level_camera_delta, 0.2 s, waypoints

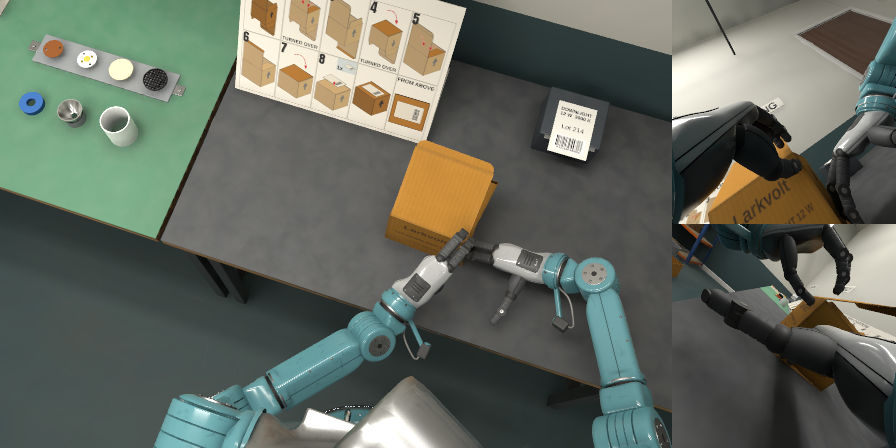R 285 1278 346, -35 92 18, -82 -39 43, 54, tips 119 18 57, 21 87 125, 4 87 125. L 216 1149 343, 63 38 68, -26 93 -28, 30, tips 15 -24 124, 21 -69 125, 4 -70 125. Base. Camera 2102, 0 95 32, 100 0 0

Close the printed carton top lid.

R500505500500500500501t500500500i500500500m500500500 L501501504500500500501t500500500i500500500m500500500 B500500500
